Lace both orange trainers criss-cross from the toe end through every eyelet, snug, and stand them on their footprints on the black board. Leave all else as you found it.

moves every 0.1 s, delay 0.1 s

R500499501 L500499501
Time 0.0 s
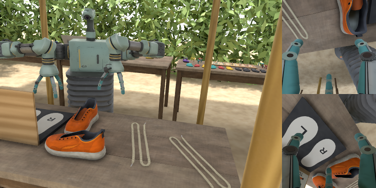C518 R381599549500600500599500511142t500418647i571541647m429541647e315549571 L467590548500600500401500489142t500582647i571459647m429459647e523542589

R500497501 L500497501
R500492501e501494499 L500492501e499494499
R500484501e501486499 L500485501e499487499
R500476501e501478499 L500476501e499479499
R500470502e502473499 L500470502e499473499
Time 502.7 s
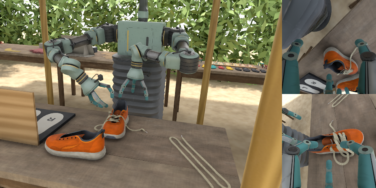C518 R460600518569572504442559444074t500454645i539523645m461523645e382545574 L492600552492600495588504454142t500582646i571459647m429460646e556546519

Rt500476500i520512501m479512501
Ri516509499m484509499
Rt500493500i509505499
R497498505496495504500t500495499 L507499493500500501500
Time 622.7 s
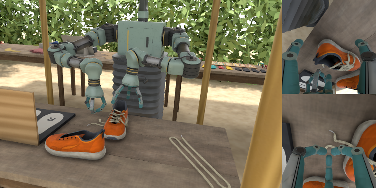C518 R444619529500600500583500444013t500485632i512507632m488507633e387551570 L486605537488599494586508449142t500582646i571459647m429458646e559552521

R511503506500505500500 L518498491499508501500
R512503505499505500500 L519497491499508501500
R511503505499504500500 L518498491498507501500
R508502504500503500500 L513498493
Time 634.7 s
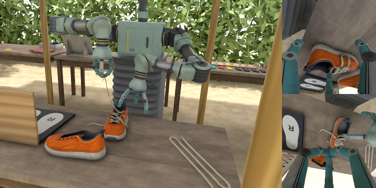C518 R457569524500600500589500454000t500494634i507504635m494503635e397513559 L494607532483598493578509438142t500582646i571459647m432461648e573556524

R542510520500498500500 L535490492501500498500
R535523523500498500500 L535497492
R526535521500498500500e516529488 L531502493501499498500
R517540516 L526504493
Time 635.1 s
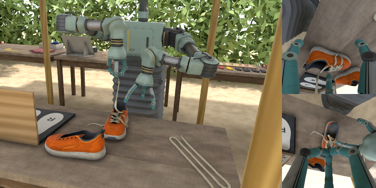C518 R473571529499600500590500456000t500494634i507504635m494503635e407511553 L504602529485599494578508437142t500582646i571459647m429460647e582551525

R508544509500498500500 L521504495
R503545505 L517505496500500499500
R500546502500498499500 L513504498
R499545500500498499500e499543502 L509504499
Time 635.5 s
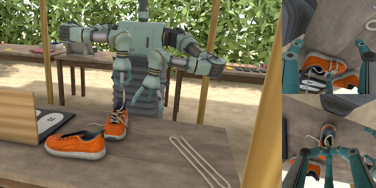C518 R477586533499600500591501458000t500494634i507504635m494503635e410523550 L512603527486599494578508438142t500582646i571459647m429460647e590551528

R498542497e501543503 L506502499500500499500
R498537495500498500500 L503501500
R499524496t500502497i495497495m505498495
R499511498t500494499i502501497m497502497
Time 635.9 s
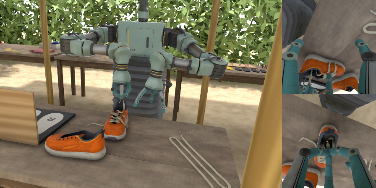C518 R477601532500600501592500460000t500494634i507504635m494503635e410536551 L515605526486599494578507438142t500582646i571459647m429460647e592552529

Rt500490500i506504498m493505498
Rt500490500i507504499m492505499
Rt500495499m495503500
Ri502501500
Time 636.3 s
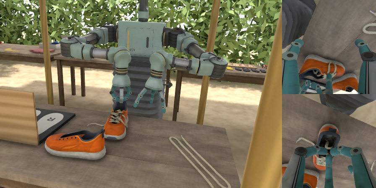C518 R477604531500600501592500461012t500485634i512507633m488507632e410539551 L515605526487599494578507438142t500582646i571459647m429460647e593552529

hold
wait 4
R500494501
R500477501
R500463501
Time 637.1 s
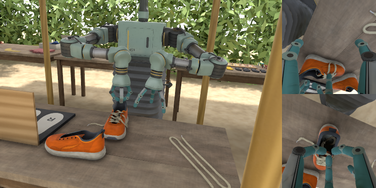C518 R477603531500600501592500461016t500484632i514508633m486508633e410539551 L515605526487599494578507438142t500582646i571459647m429460647e593552529

R500466501
hold
R499494501
R499498501
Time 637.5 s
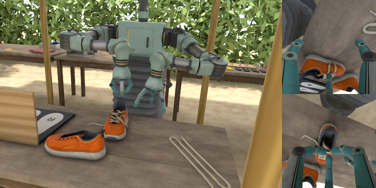C518 R477594531500600501592500461016t500484632i514508633m486508633e410530550 L515605526487599494578507438142t500582646i571459647m429460647e593552529

hold
hold
hold
R499499501 L499498502
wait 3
R492484500500485500500t500501500m501500500 L480496503
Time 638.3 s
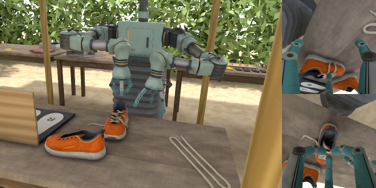C518 R477594531500600501592500461016t500484632i514508633m486508633e410530550 L515605526487599494578507438142t500582646i571459647m429460647e592552529

R485470499500471500500e486492506 L461494504500500501500
R477459498499460500500 L441491506
R472462498500458500500 L436493506e437502480
R468472497500458500500 L449506506
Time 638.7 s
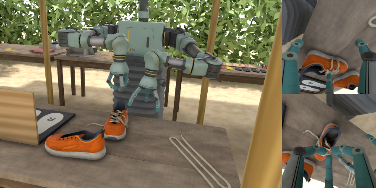C518 R473586530500600500599500485015t500485632i514508633m487508633e406528552 L505604527486599495578508438142t500582646i571459647m429460647e582551525

R465485496500460500500 L469519504
R466500495500461500500 L488523502
R470514496500463500500 L497518502
R476524497500464501500 L501512502
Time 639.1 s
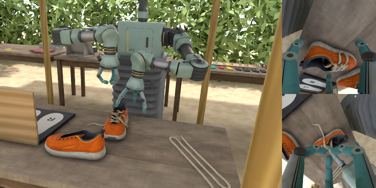C518 R462580529500600500595500532015t500485632i514508633m487508633e398528557 L491608528486599495578507438142t500582646i571459647m429460647e569556523

R479528497500466500500e490543513 L501509501
R483529498500468500500 L500509501
R485530498500469500500 L501509501
R488529499499471500500 L503504505
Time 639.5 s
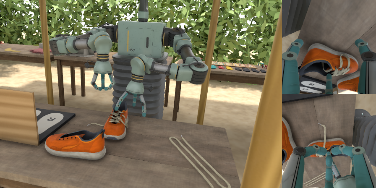C518 R454589528500600501574499567015t500485632i514508633m487508633e394541561 L491612528486599495578508438142t500582646i571459647m429460647e569559524

R489527500499472500500 L507500509
R490525500499474500500 L509496512
R491524500499475501500 L509495512
R493524500500476501500e505532511 L506496507
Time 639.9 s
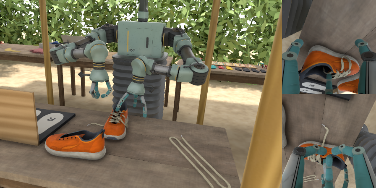C518 R450598527500600500548500588015t500485632i514508633m487508633e393552566 L493613530486599494578508438142t500582646i571459647m429460647e570560525

R493523500500477500500 L502498501
R494521500500479500500 L500506498
R494519500500480500500 L500513499
R495518500499482500500 L500519501
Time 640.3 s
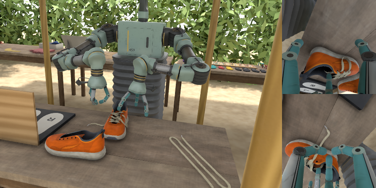C518 R447607527500600500522500597015t500485632i514508633m487508633e394562570 L494613531486599494578508438142t500582646i571459647m429460647e572560525

R496516500499483500500 L501521501
R496515500499484500500 L501521501
R496514500500486500500 L500521501e501521511
R497513500500487500500 L500516501m499500499e501517509
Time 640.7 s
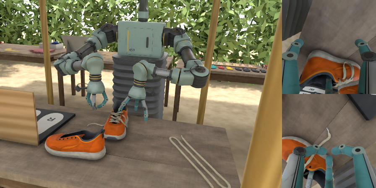C518 R445613527500600500502500600015t500485632i514508633m487508633e395569573 L494620531486599495578508438142t500582646i571459647m429459647e572565527

R497511500500488500500 L500511500
R498510501500489500500 L500506500
R498509501500491500500
R499508501500492500500 L500502501
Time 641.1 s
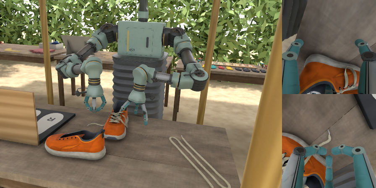C518 R444617526500600500487500599015t500485632i514508633m487508633e396573575 L494625531486599494578508438142t500582646i571459647m429459646e573569530

R499506500499493500500
R499505500499494500500 L501501501
R499504501500495500500 L501501501
R499503501500496500500 L500502501
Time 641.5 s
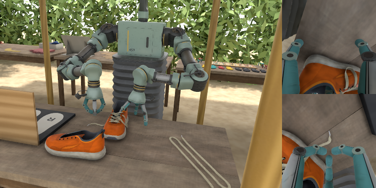C518 R444620526500600500478500598015t500485632i514508633m487508633e397576577 L494625531485599494578508438142t500582646i571459647m429458646e573570530

Lm500501501
R500501501500498500500 L500502500
L500503500
hold
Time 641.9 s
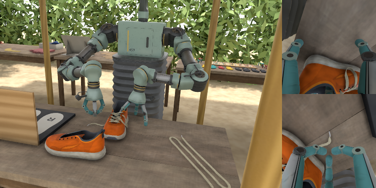C518 R443621526500600500475500597015t500485632i514508633m487508633e397577578 L494626531485599494578508438142t500582646i571459647m428458646e573570531

Lm501502501
hold
L500502501
hold
R500502500e504506501 Lm502502501
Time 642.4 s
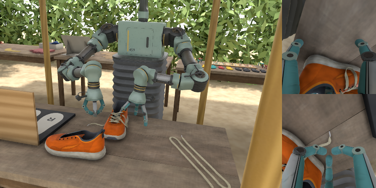C518 R443622526500600500474500597015t500485632i514508633m487508633e397577578 L494626531484598494578509438142t500582646i571459647m428458646e573571531

R500517501500502500500e510517508
R500533502500504500500 Lm502502501
R500533503
R500523502499503501500
